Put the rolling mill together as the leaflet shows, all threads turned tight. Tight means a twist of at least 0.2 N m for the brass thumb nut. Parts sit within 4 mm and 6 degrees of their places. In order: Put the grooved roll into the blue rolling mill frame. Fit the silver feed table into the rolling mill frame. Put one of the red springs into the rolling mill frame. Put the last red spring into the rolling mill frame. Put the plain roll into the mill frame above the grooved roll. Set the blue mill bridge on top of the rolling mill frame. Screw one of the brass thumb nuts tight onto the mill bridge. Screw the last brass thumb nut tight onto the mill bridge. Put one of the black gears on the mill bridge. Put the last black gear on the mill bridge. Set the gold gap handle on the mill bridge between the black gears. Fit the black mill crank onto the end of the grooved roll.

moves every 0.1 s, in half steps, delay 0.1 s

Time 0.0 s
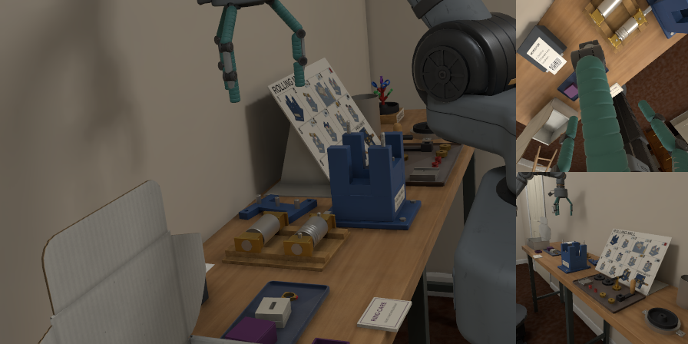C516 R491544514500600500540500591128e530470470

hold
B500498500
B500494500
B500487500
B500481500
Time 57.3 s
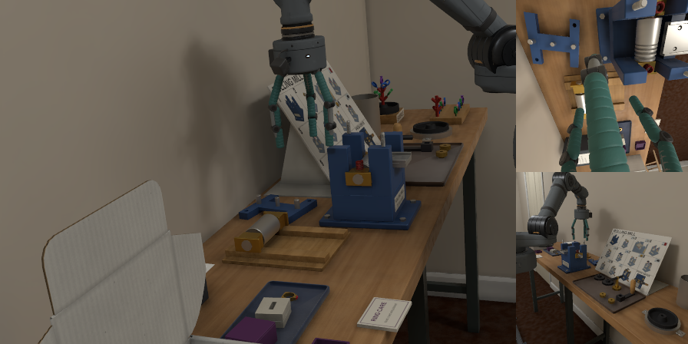C516 R512581577499600498598501521098e570498591

R437518465502536501500
R437518465500536500500
R436518466500536500500
R436520466502536501500
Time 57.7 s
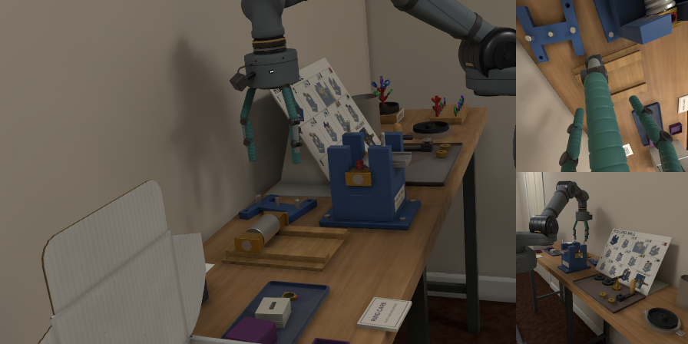C516 R498585569500600499600500492098e557506584

R437530465502536501500
R441540466501534503500
R449560473501528503500
R461572479502522501500
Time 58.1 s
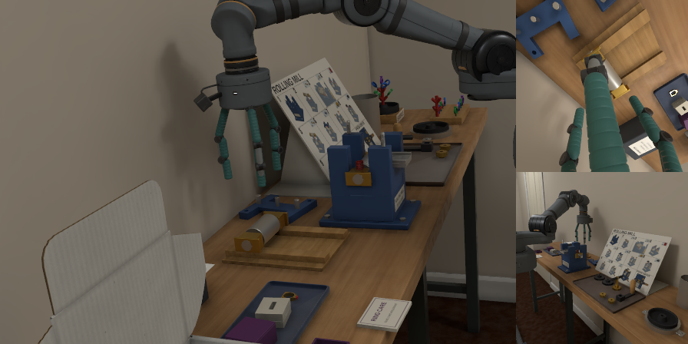C516 R485593561500600500594500466098e543517575

R477564488501512503500
R489544494
R496520503499500502500
R499506502
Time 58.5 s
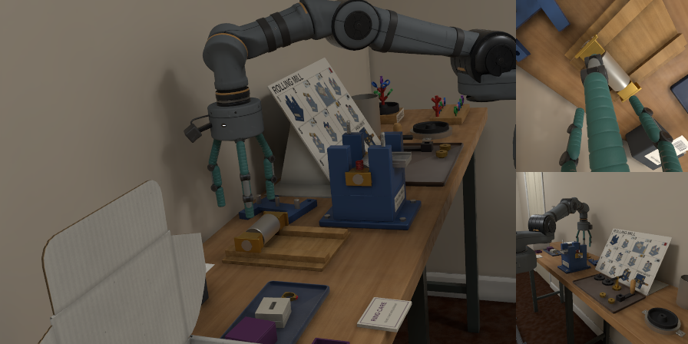C516 R480605559500600501591500459098e538527571

hold
hold
R500510500
R500520500
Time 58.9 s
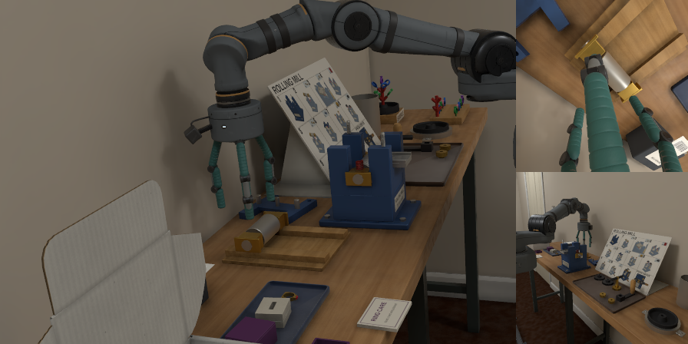C516 R480605559500600500591500459098e537527571

R501528498
R501528498
R500522500e498520504
R499514502
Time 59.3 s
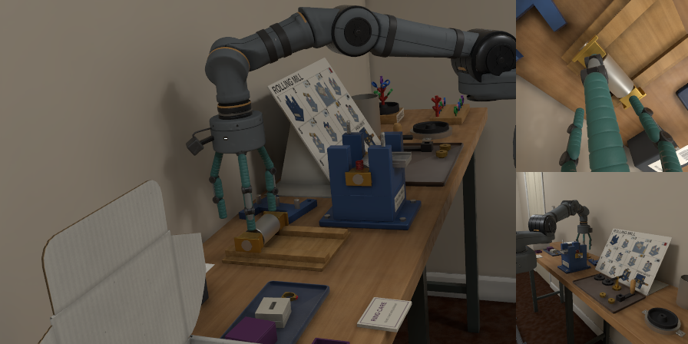C516 R480611559500600500591500459098e537530571

R500506500
R500502500
hold
hold
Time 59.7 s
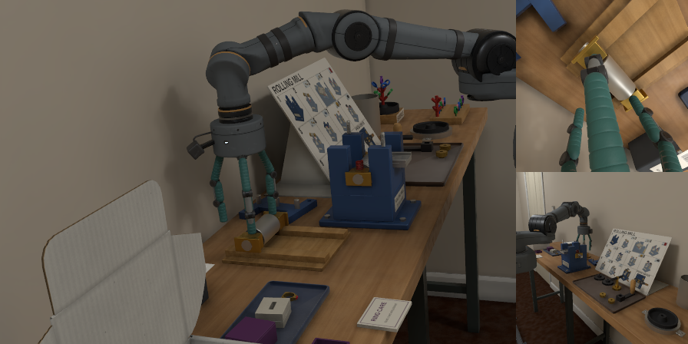C516 R480613559500600500591500459098e537532572

R500500500500500500460
R500500500500500500460
R500500500500500500460
R500500500500500500460
R500500500500500500460
